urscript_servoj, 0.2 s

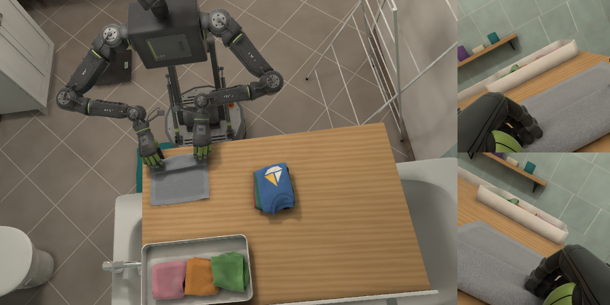R joints 68 48 -88 123 9 -63 93, 511 -95 878, 39 25 -89, 91 5 41, 22, tips 15 27 125, 21 64 125, 4 64 125, -12 64 122, -28 64 109. L joints 60 38 -80 124 5 -78 91, 499 58 879, 40 -21 -89, -91 -5 -40, 22, tips 15 -26 124, 21 -63 126, 4 -64 125, -12 -64 122, -27 -63 109. Torso joints 360. Base. Camera 1077 297 2248, -38 -7 -92, 8 99 -11
servoj([1.1824, 0.8351, -1.5290, 2.1495, 0.1578, -1.0923, 1.6153]) # right
rq_move(196) # right
set_thumb([0.015, 0.027, 0.125]) # right
set_index([0.021, 0.064, 0.125]) # right
set_middle([0.004, 0.064, 0.125]) # right
set_ring([-0.012, 0.064, 0.122]) # right
set_little([-0.028, 0.064, 0.109]) # right
servoj([1.0480, 0.6570, -1.3993, 2.1594, 0.0949, -1.3635, 1.5957]) # left
rq_move(196) # left
set_thumb([0.015, -0.026, 0.124]) # left
set_index([0.021, -0.063, 0.126]) # left
set_middle([0.004, -0.064, 0.125]) # left
set_ring([-0.012, -0.064, 0.122]) # left
set_little([-0.027, -0.063, 0.109]) # left
set_torso([0.360])
set_base([0.000, 0.000, 0.0000])

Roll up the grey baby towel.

servoj([1.1842, 0.8374, -1.5280, 2.1510, 0.1611, -1.0917, 1.6137]) # right
rq_move(220) # right
set_thumb([0.015, 0.032, 0.125]) # right
set_index([0.021, 0.059, 0.125]) # right
set_middle([0.004, 0.059, 0.125]) # right
set_ring([-0.012, 0.059, 0.122]) # right
set_little([-0.028, 0.059, 0.109]) # right
servoj([1.0492, 0.6581, -1.3980, 2.1624, 0.0974, -1.3658, 1.5949]) # left
rq_move(217) # left
set_thumb([0.015, -0.030, 0.124]) # left
set_index([0.021, -0.058, 0.126]) # left
set_middle([0.004, -0.059, 0.125]) # left
set_ring([-0.012, -0.059, 0.122]) # left
set_little([-0.027, -0.059, 0.109]) # left
set_base([0.000, 0.000, 0.0001])
